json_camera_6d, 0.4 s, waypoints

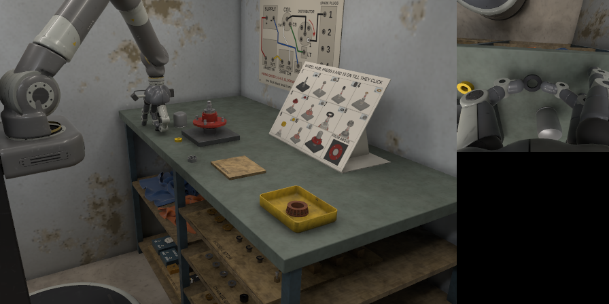R -268 -91 1620, 1 94 34, -46 -30 83, 30, tips 0 -28 158, 30 109 169, 0 25 160, -30 109 169. Base. Camera 484, -1 -94 -35
{"arm": {"position": [-0.268, -0.091, 1.620], "rotation": [-0.886, 0.169, -0.432, -0.464, -0.301, 0.833], "gripper": 0.030, "thumb": [0.000, -0.028, 0.158], "index": [0.030, 0.109, 0.169], "middle": [0.000, 0.025, 0.160], "ring": [-0.030, 0.109, 0.169]}, "base": [0.000, 0.000, 0.000]}

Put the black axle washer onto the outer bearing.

{"arm": {"position": [-0.267, -0.100, 1.618], "rotation": [-0.886, 0.169, -0.432, -0.464, -0.299, 0.834], "gripper": 0.015, "thumb": [0.000, -0.024, 0.157], "index": [0.030, 0.101, 0.173], "middle": [0.000, 0.020, 0.159], "ring": [-0.030, 0.101, 0.173]}, "base": [0.000, 0.000, 0.000]}
